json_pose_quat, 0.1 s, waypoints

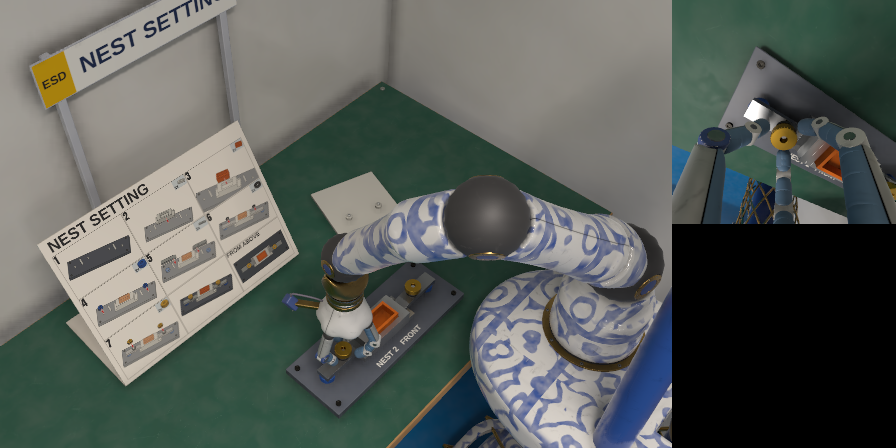R 373 246 61, 1 0 -100, 4 -100 0, 38, tips 0 -27 147, 23 13 146, -23 13 147. Base. Camera -119 784 1214, 45 -48 -75, -73 -68 0
{"arm": {"position": [0.373, 0.246, 0.061], "rotation": [0.001, -1.000, -0.022, -0.004], "gripper": 0.038, "thumb": [0.000, -0.027, 0.147], "index": [0.023, 0.013, 0.146], "middle": [-0.023, 0.013, 0.147]}, "base": [0.000, 0.000, 0.000]}

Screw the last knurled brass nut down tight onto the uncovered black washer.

{"arm": {"position": [0.372, 0.247, 0.061], "rotation": [0.002, -0.966, -0.259, -0.003], "thumb": [0.000, -0.027, 0.146], "index": [0.023, 0.014, 0.146], "middle": [-0.024, 0.013, 0.147]}, "base": [-0.001, 0.001, 0.000]}
